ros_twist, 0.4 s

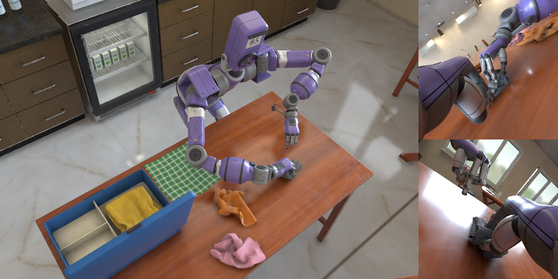R 563 -13 25, 5 50 -87, 8 86 50, 9, tips 16 31 125, 21 55 126, 4 55 126, -13 49 122. L 478 70 59, 34 -26 -90, -72 54 -43, 0, tips 21 -44 80, 17 -48 125, 6 -43 74, -10 -40 66. Base. Camera 1143 -976 1486, -50 41 -77, 61 80 3

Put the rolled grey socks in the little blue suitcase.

right_twist: {linear: {x: 0.001, y: 0.000, z: 0.009}, angular: {x: -0.08, y: 0.00, z: 0.02}}
right_gripper: {position: 0.000}
right_thumb: {thumb_x: 0.001, thumb_y: 0.003, thumb_z: -0.001}
right_index: {index_x: 0.000, index_y: 0.000, index_z: 0.000}
right_middle: {middle_x: 0.000, middle_y: 0.000, middle_z: 0.000}
right_ring: {ring_x: 0.000, ring_y: 0.000, ring_z: 0.000}
left_twist: {linear: {x: 0.000, y: 0.000, z: 0.000}, angular: {x: 0.00, y: 0.00, z: 0.00}}
left_gripper: {position: 0.000}
left_thumb: {thumb_x: 0.000, thumb_y: 0.000, thumb_z: 0.000}
left_index: {index_x: 0.000, index_y: 0.000, index_z: 0.000}
left_middle: {middle_x: 0.000, middle_y: 0.000, middle_z: 0.000}
left_ring: {ring_x: 0.000, ring_y: 0.000, ring_z: 0.000}
cmd_vel: {linear: {x: 0.000, y: 0.000}, angular: {z: 0.000}}
